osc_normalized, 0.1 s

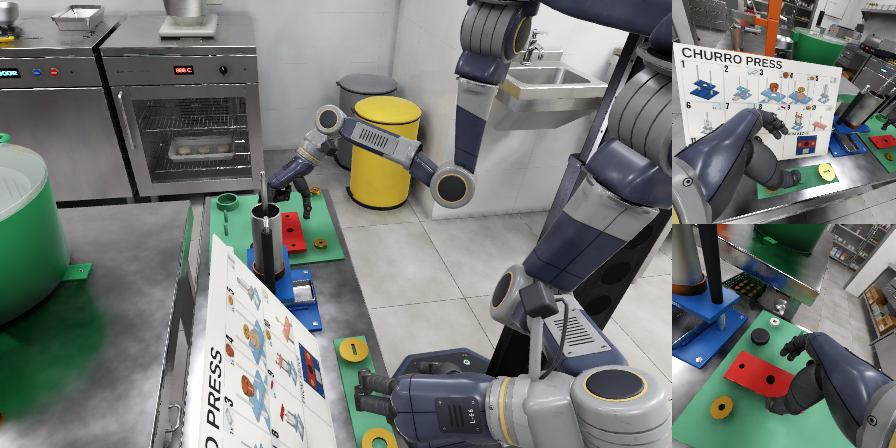R 472 -251 63, -1 26 -97, 100 3 0, 69, tips 15 5 125, 24 88 126, 6 89 125, -10 40 66, -21 39 59. L 387 286 192, 7 -74 -67, -100 -9 0, 59, tips 15 -9 124, 23 -84 125, 6 -84 125, -10 -41 66, -21 -39 60. Base. Camera 532 580 643, -17 -79 -59, -98 18 4

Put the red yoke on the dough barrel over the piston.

[-0.003, -0.002, -0.007, 0.000, 0.000, 0.000, -0.43, 0.000, 0.000, 0.000, 0.000, 0.000, 0.000, 0.000, 0.000, 0.000, 0.000, 0.000, 0.000, 0.000, 0.000, 0.000, 0.000, 0.000, 0.000, 0.000, 0.000, 0.000, -0.23, 0.000, 0.000, 0.000, 0.000, 0.000, 0.000, 0.000, 0.000, 0.000, 0.000, 0.000, 0.000, 0.000, 0.000, 0.000, 0.000, 0.000, 0.000]
